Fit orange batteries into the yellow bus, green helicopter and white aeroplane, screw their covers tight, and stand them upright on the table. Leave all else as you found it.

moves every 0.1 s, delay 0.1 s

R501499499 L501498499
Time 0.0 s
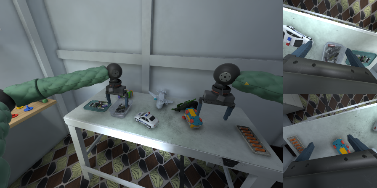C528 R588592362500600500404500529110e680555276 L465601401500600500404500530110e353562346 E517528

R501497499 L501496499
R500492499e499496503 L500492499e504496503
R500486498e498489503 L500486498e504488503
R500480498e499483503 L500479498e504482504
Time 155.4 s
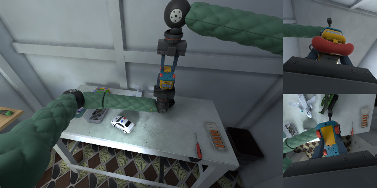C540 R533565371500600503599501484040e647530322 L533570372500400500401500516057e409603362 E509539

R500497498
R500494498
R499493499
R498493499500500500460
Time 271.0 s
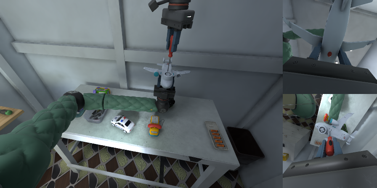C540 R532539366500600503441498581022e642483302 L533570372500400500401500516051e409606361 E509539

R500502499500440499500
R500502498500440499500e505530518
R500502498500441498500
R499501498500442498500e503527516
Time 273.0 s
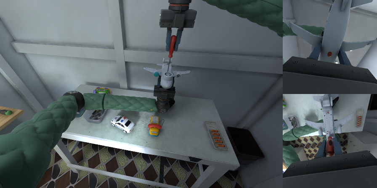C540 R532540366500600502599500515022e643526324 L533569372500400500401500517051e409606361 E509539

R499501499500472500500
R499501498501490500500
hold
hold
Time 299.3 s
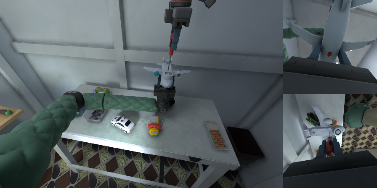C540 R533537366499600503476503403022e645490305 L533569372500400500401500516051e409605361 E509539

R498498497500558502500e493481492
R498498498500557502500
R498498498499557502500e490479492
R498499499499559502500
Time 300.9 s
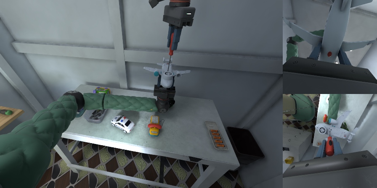C540 R532537366499600503467497594022e629457286 L533569372500400500401500516051e409605361 E509539

hold
R499503499500497500500
R499507499500490500500
R500506499500471500500e510521518
R500502498501452499500e516528522
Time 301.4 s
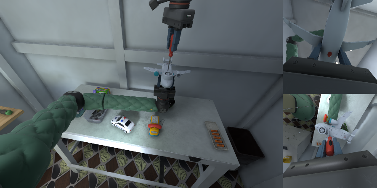C540 R532539366499600503455497589022e632461288 L533569372500400500401500516051e409606361 E509539

R501501498501443499500e518533524
R501501498500441499500
R500501498500440499500e514535524
R500500498501441498500
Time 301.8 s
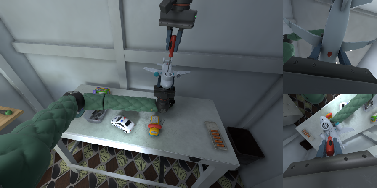C540 R532539365499600503404498527022e639473296 L533570372500400500401500517051e409606361 E509539

R500500498501441498500e510531521
R500501499500441499500e509531521
R500501500500440498500
R500501500501441498500e505530520
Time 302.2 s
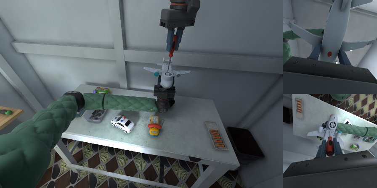C540 R533539365499600503418501443022e643484302 L533569372500400500401500516051e409606361 E509539

R500501500501441498500
R499501499501441498500e503528518
R499501499501441498500
R499501500501442498500e501526517
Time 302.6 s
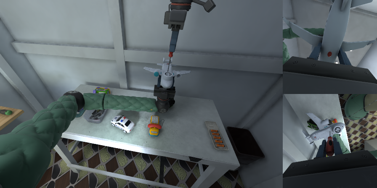C540 R533539366499600503490503401022e646494307 L533569372500400500401500516051e409605361 E509539

R499501500500443498500
R498501500501443498500e499525516
R498501500501444498500
R498500499501443498500e498523514
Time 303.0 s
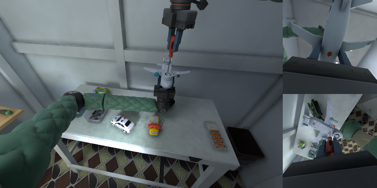C540 R533539366499600503568503426022e646503312 L533570372500400500401500516051e409606361 E509539

R498501499501443498500
R498501499501444498500e499524513
R498501499501443498500
R498501499501444499500e497522512
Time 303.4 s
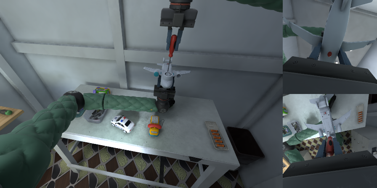C540 R533539366499600503600501502022e646511317 L533569372500400500401500516051e409605361 E509539

R498498499500456499500
R499493498500479499500
R499492498500507500500
R499494498500534501500e500492497
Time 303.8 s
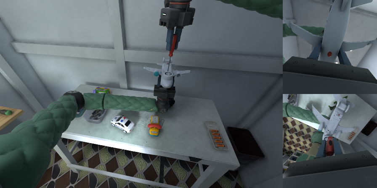C540 R532538366499600503588500548022e645513318 L533569371500400500401500516051e409605361 E509539

R500497499500550502500e501486493
R501498499500554502500
R501498499499555501500e499486494
R500498499499556501500
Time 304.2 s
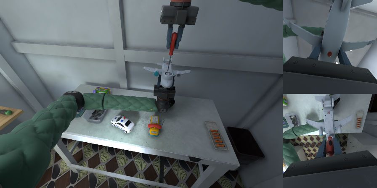C540 R533537366499600503597502477022e646506314 L533569372500400500401500516051e409605361 E509539

R499498498500556502500e498484493
R499499498500557502500
R500498497499557502500e497483492
R499499497499557502500
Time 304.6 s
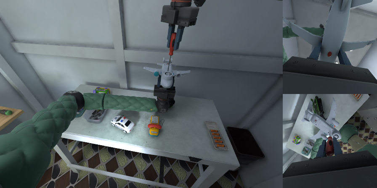C540 R533538366499600503549503413022e646498309 L533569372500400500401500516051e409605361 E509539

R499498498499558501500e495480491
R499498498499558501500
R498497498500559502500e493480491
R498499498500558502500e493480491
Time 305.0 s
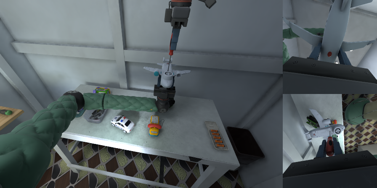C540 R533537365499600503465502406022e644487304 L533569372500400500401500516051e409605361 E509539

R499498498499559502500
R499498498499558502500e490480492
R499499498499559502500
R498498498499557501500e487477491
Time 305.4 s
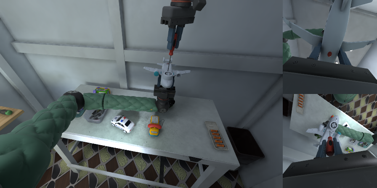C540 R533537365499600503405500468022e641477297 L533569372500400500401500516051e409605361 E509539

R498498499499557501500
R497498499500558501500e483476489
R498499499500559502500e482475488
R498498499500558502500
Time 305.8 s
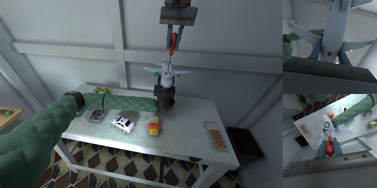C540 R532537365499600503414498551022e635465290 L533569372500400500401500516051e409605361 E509539

R499498500500554502500e480477490
R499499500500536501500
R499498499500517500500
R500498499500506500500
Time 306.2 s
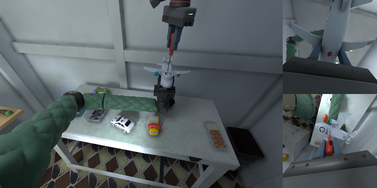C540 R532537366499600503463497593022e629457285 L533569372500400500401500516051e409605361 E509539

hold
hold
R500499498500500500500
hold
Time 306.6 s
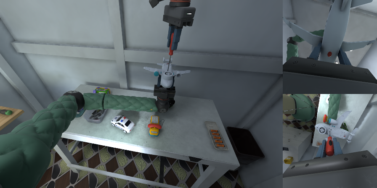C540 R532537366499600503466497594022e629457285 L533569372500400500401500516051e409605361 E509539

hold
R499503499500497500500
R499507499499491500500
R499506499500472499500e508520520
